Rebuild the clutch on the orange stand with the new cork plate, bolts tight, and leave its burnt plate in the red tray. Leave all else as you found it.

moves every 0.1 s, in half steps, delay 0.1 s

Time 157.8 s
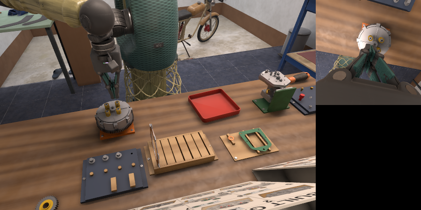C541 R462596382500600500401500485000e364533452

R533510408e567504453
R536514405e572506451
R537516404e574510452
R537518404e576516452
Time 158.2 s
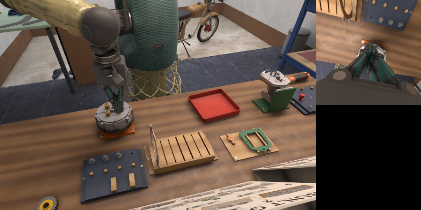C541 R468598364500600501401500485000e378534443

R533528411
R523554435
R514576463
R504576484
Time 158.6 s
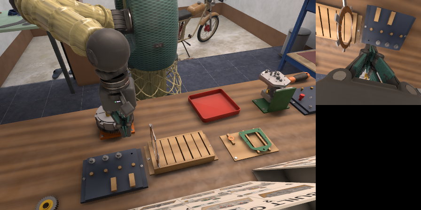C541 R475605345500600501401500485000e393538433

R501560496e494528489
R500534503
R500512503
hold
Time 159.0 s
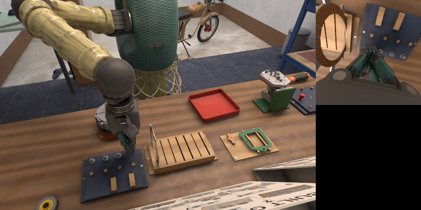C541 R476618343500600500401500485000e393544430

R501502501
R500502500
hold
hold
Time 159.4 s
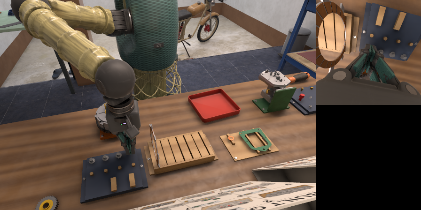C541 R476618343500600500401500485000e393544430

R501506501
R501518501
R501526501
R500524500
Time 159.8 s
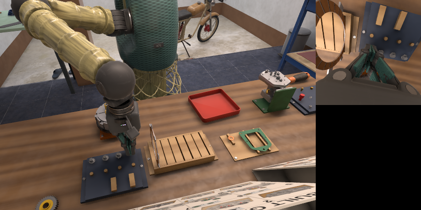C541 R476620343500600500401500485000e393544430

R500512500
hold
hold
hold
R501500501
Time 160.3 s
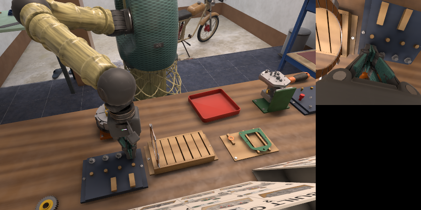C541 R476624343500600500401500485000e393545429

hold
hold
hold
R501500501500500500512
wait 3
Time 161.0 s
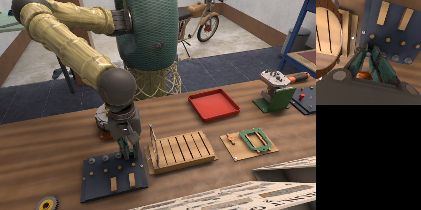C541 R476624344500600500401500485018e393545429

R501480501
R501448501
R500426503500502500500
R499420507500506500500e499474513
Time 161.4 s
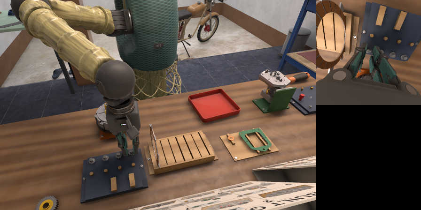C541 R476617344500600500401500485018e393543430

R493434524500528500510e486470520
R483458551501562501500e467462532
R476474569501584501500e456458541
R474482573500592500500e453456547
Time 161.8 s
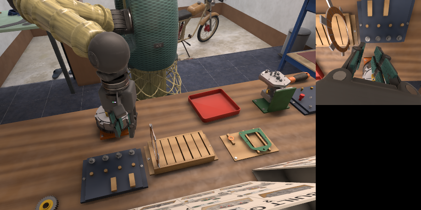C541 R473605351500600500401500517028e390536435

R474486576500594500500e455458548
R473488578503594500500e457458551
R473486578503596500500e462458552
R474486579503598500500e465458555
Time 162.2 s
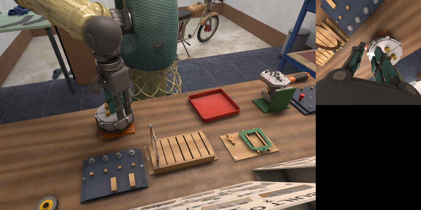C541 R467602367500600499436501577028e379527446

R474488576501594501500e467458555
R479498564501578501500
R484506547503558500500
R493508524503532500500
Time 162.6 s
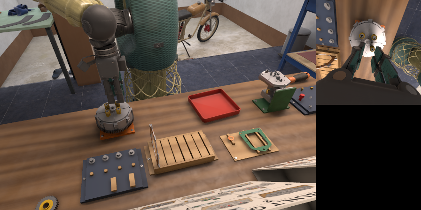C541 R462600382500600499494501600028e372518458

hold
R501500501
hold
hold
hold
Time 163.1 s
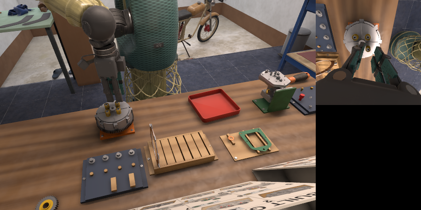C541 R461601384500600500503500600028e371516460

R500512497500500500492
R500522497
R499526499
R500522500
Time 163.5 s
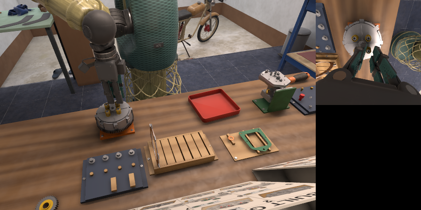C541 R461604384500600500503500600020e371517459

R501512501
R501506501
hold
hold
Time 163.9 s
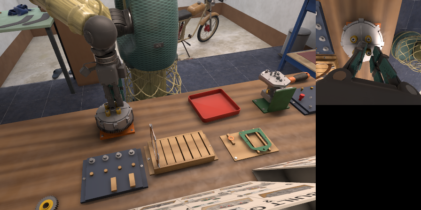C541 R461607384500600500503500600020e372518458

R500500500500500500488
hold
hold
hold
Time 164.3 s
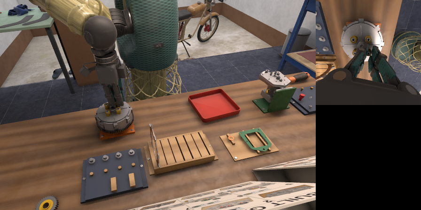C541 R461607384500600500503500600012e372518458

R501498501
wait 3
R500470500e497496506
R501442496500502500500e501488510
R510448473500516500500e524484499
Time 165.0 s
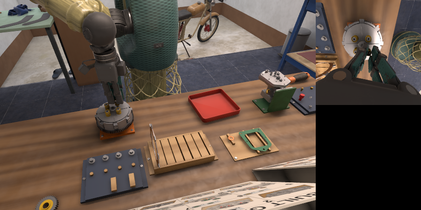C541 R461603383500600500503500600012e371518459

R523472443499534501500e551484480
R533496414501550501500e576488461
R536508397500560500500e591494449
R537512393499564501500e596504446
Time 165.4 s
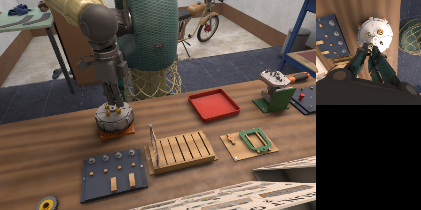C541 R466598369500600501531499595012e381514455

R537514393499564501500e598512448
R537514390497566500500e601520448
R536518391496564501500e598528448
R531536407496554501500e585538449
